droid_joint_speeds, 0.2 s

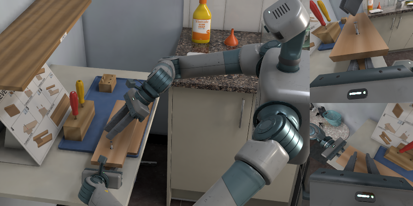R joints 69 14 -67 120 -143 94 60, 621 81 167, 63 33 -70, 47 -88 0, 35. L joints 49 46 -60 93 -58 52 -70, 610 103 31, 4 -91 -41, -100 -4 0, 18. Torso joints 740. Base. Camera 201 1258 1136, 18 -81 -56, -98 -21 0

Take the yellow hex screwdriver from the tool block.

[0.01, 0.44, 0.20, -0.09, 0.29, -0.34, -0.42, 0.63, 0.00, 0.00, 0.00, 0.00, 0.00, 0.00, 0.00, 1.00, 0.000, 0.000, 0.000, 0.00]
